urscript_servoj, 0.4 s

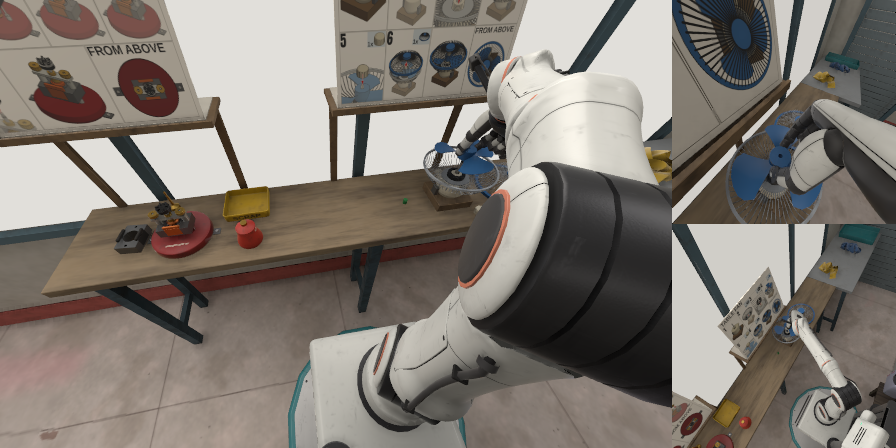R joints 35 -7 108 -27 44 50, 544 -335 978, 41 10 -91, 20 -98 -2, 23, tips 21 35 176, 21 94 178, 10 64 89, -15 61 79, -31 59 72. Torso joints 307. Base. Camera 16 143 1369, 62 -10 -77, -16 -99 0
servoj([0.6104, -0.1182, 1.8933, -0.4682, 0.7600, 0.8705])
rq_move(213)
set_thumb([0.021, 0.035, 0.176])
set_index([0.021, 0.094, 0.178])
set_middle([0.010, 0.064, 0.089])
set_ring([-0.015, 0.061, 0.079])
set_little([-0.031, 0.059, 0.072])
set_torso([0.307])
set_base([0.000, 0.000, 0.0000])

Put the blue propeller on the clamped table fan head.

servoj([0.5991, -0.1260, 1.9298, -0.5075, 0.7140, 0.9295])
rq_move(241)
set_thumb([0.022, 0.055, 0.171])
set_index([0.024, 0.073, 0.172])
set_middle([0.010, 0.063, 0.090])
set_little([-0.030, 0.059, 0.072])
set_base([0.000, 0.000, 0.0002])
